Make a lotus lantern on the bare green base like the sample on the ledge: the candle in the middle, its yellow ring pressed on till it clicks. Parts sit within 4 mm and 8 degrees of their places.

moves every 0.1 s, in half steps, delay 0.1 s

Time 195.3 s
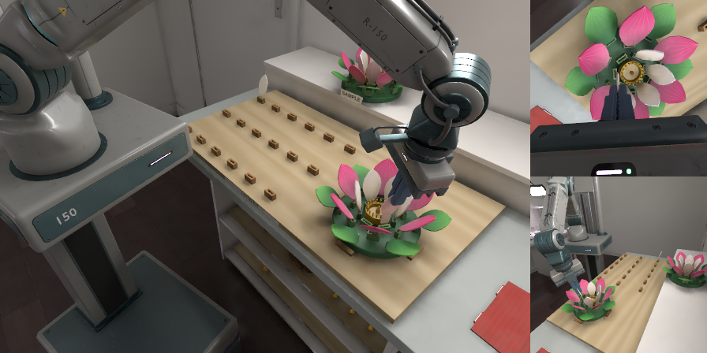C539 R555604366497597522482478596001e484502374

R500510500
R500516500
R500520500
R500522500
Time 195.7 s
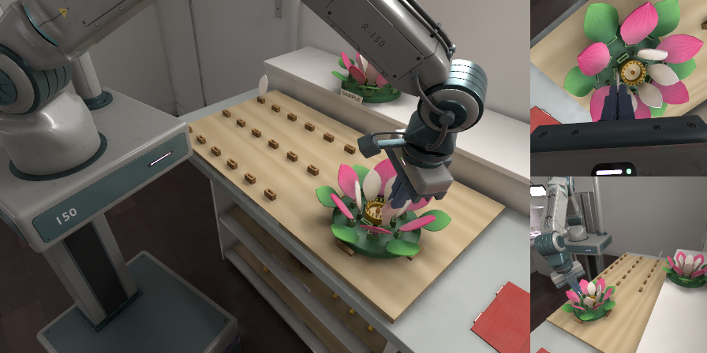C539 R555607366498597522482478596001e485503374

R500522500
R500514500
hold
hold
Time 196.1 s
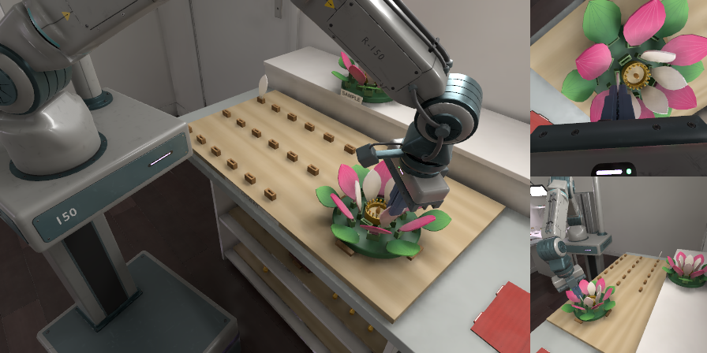C539 R555610366498597522482478596001e486504373

R500502500500500500513
hold
hold
hold
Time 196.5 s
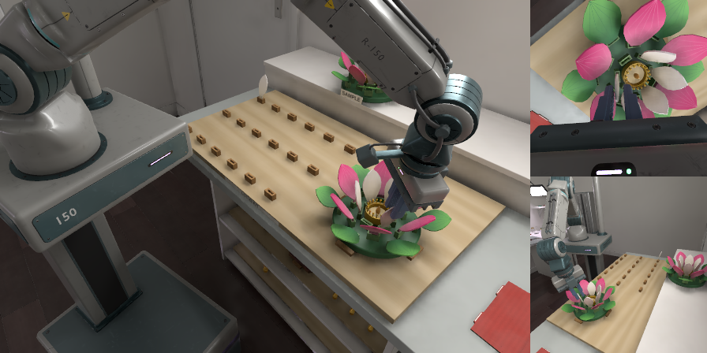C539 R555610366498597522482478596014e486505373

R499490498
R500472493
R501454490
R501446487
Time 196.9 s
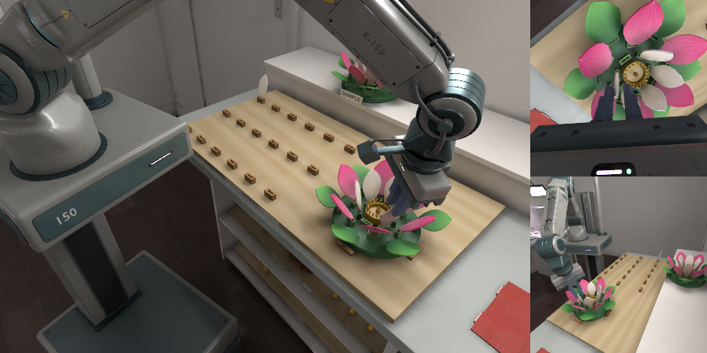C539 R555605365498597522482478596014e484502373

R501434490500492500500
R497414495501480502500
R488416515501472502504
R477440546500468500500
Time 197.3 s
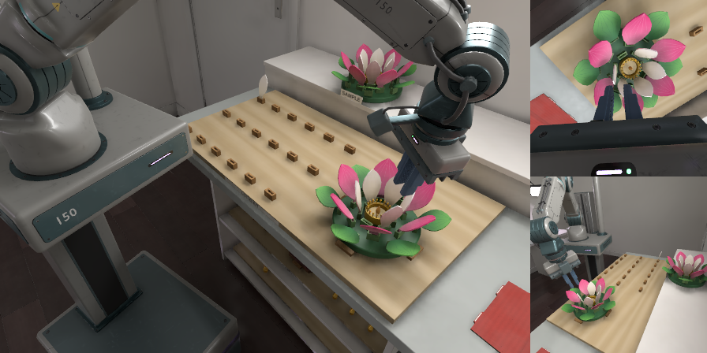C539 R555592364496597522474477594014e482498373

R468472576500466500500
R462494596501464502500
R458508604499460503500
R457512607498460501500
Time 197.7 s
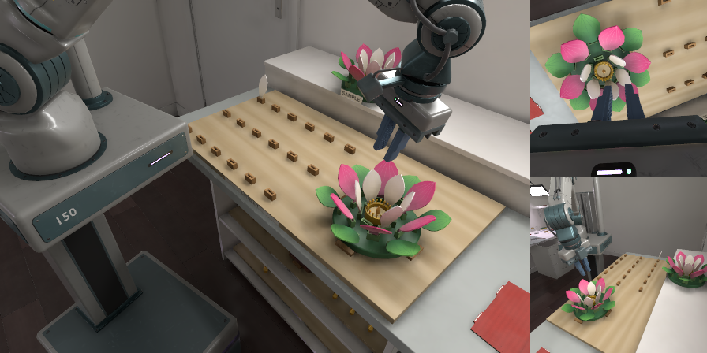C539 R548587380490597521452477584018e477490379

R458512608500460500500
R458512608501460502500
R457512607501460502500
R457512607500460500500
